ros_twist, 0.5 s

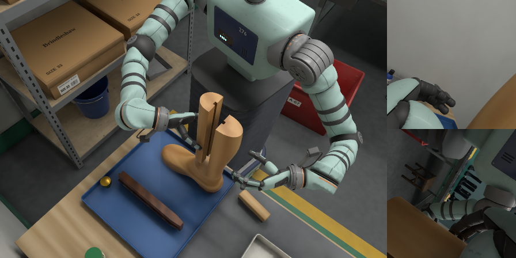R 411 207 245, -17 95 -26, -98 -18 -2, 48, tips 13 8 104, 19 69 105, 4 69 105. L 388 328 250, 19 -98 -7, -98 -19 4, 62, tips 13 -2 105, 18 -77 105, 3 -77 105. Camera 739 477 934, -39 -38 -84, -75 65 6

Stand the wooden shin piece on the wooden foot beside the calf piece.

right_twist: {linear: {x: 0.000, y: 0.000, z: -0.018}, angular: {x: 0.00, y: 0.00, z: 0.00}}
right_gripper: {position: 0.033}
right_thumb: {thumb_x: 0.000, thumb_y: 0.000, thumb_z: 0.000}
right_index: {index_x: 0.000, index_y: 0.000, index_z: 0.000}
right_middle: {middle_x: 0.000, middle_y: 0.000, middle_z: 0.000}
left_twist: {linear: {x: 0.000, y: 0.000, z: 0.000}, angular: {x: 0.00, y: 0.00, z: 0.00}}
left_gripper: {position: 0.062}
left_thumb: {thumb_x: 0.000, thumb_y: 0.000, thumb_z: 0.000}
left_index: {index_x: 0.000, index_y: 0.000, index_z: 0.000}
left_middle: {middle_x: 0.000, middle_y: 0.000, middle_z: 0.000}
